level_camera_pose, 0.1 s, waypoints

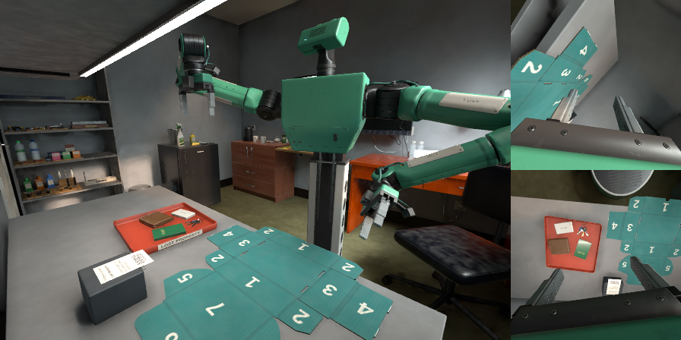R -198 -8 825, 0 100 0, 87 0 -49, 110. L 296 295 557, -55 41 -73, 17 -80 -57, 60. Base. Camera 429, 0 23 97, 100 2 0
R451498456500600500587500451110 L574574389445541427517420443060 B500500500

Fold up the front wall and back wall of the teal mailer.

L582590398425517436505405469051
